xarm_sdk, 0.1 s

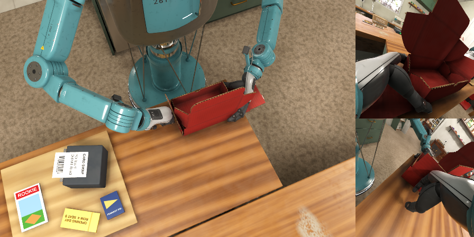R 454 -168 33, 0 2 -100, 2 100 2, 22, tips 15 21 124, 15 72 125, 6 44 75. L 454 58 20, -5 -93 -37, -100 7 -3, 96, tips 13 23 117, 21 -117 116, 5 -112 122. Base. Camera 784 -237 930, -34 13 -93, 37 93 -1
right.set_servo_cartesian([453.9, -167.5, 33.2, 178.9, -0.1, 178.6])
right.set_gripper_position(194)
right.move_thumb(15.4, 21.2, 124.0)
right.move_index(15.5, 72.4, 125.2)
right.move_middle(6.2, 43.7, 75.1)
left.set_servo_cartesian([454.0, 57.7, 20.5, -175.0, -68.2, -98.5])
left.set_gripper_position(850)
left.move_thumb(13.0, 22.6, 117.0)
left.move_index(20.6, -117.2, 116.4)
left.move_middle(4.8, -111.7, 122.1)
base.move(0.0, 0.0, 0.0)

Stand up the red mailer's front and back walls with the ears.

right.set_servo_cartesian([453.8, -172.5, 33.6, 179.1, -0.1, 178.7])
right.set_gripper_position(191)
right.move_index(15.3, 72.1, 125.2)
right.move_middle(6.2, 43.7, 74.1)
left.set_servo_cartesian([454.3, 57.2, 20.1, -174.8, -68.2, -98.5])
left.move_thumb(13.2, 17.7, 118.9)
left.move_index(20.6, -110.0, 120.2)
left.move_middle(4.8, -105.8, 123.1)
base.move(-0.1, 0.0, 0.0)
